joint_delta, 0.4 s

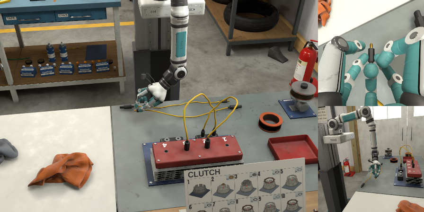R joints -4 70 108 -97 48 -4, 504 -153 86, 17 -72 -67, -18 65 -74, 27, tips 0 -31 147, 26 -8 108, 9 10 151, 12 -17 93, -11 -5 151. Torso joints 924. Base. Camera 1893 -260 1164, -79 11 -61, 14 99 0

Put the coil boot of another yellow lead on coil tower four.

R488448536422473757485t500499501i500500500m490491494r500500500l511507494 B500500500
